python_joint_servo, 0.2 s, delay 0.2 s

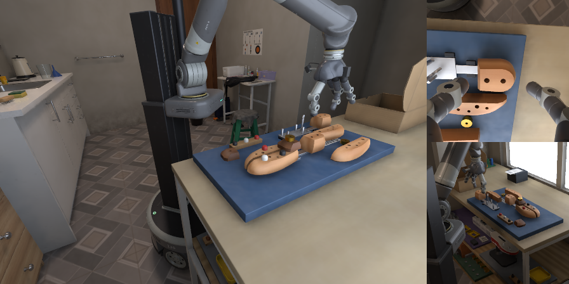R joints 36 33 46 98 -45 68 -48, 619 -5 106, 3 2 -100, 67 74 3, 84, tips 0 -55 176, 30 120 161, 0 52 178, -30 120 161. Torso joints 652. Base. Camera 497 -854 343, -34 83 -43, 93 36 -5
arm.servo_j([0.620, 0.574, 0.800, 1.717, -0.782, 1.194, -0.834])
arm.gripper.move(0.084)
arm.move_thumb(0.000, -0.055, 0.176)
arm.move_index(0.030, 0.120, 0.161)
arm.move_middle(0.000, 0.052, 0.178)
arm.move_ring(-0.030, 0.120, 0.161)
torso.move(0.652)
base.move(0.000, 0.000, 0.000)

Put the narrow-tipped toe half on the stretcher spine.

arm.servo_j([0.621, 0.572, 0.800, 1.712, -0.781, 1.204, -0.841])
arm.gripper.move(0.086)
arm.move_thumb(0.000, -0.057, 0.176)
arm.move_index(0.030, 0.124, 0.157)
arm.move_middle(0.000, 0.055, 0.178)
arm.move_ring(-0.030, 0.124, 0.157)
